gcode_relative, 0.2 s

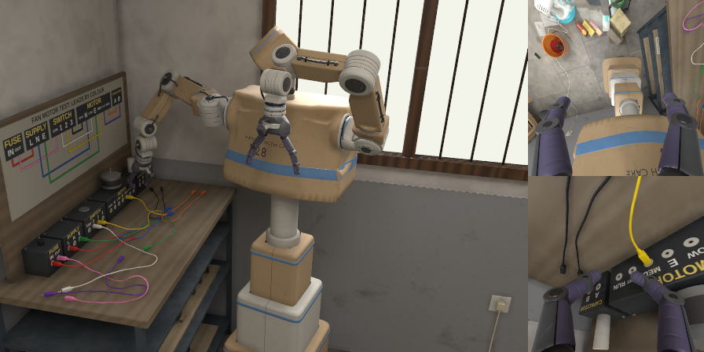R -70 -705 89, -19 -35 -92, 88 -47 0, 41, tips 0 -29 146, 0 28 146. L 275 69 452, 0 0 -100, 0 -100 0, 126, tips 0 75 146, 0 -74 147. Base. Camera 1508 630 981, -83 -40 -38, -44 90 3

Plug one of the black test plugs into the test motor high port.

T1 G91 G1 X-49.2 Y-16.3 Z-0.9 A-0.6 B0.4 C-1.9 S40.7
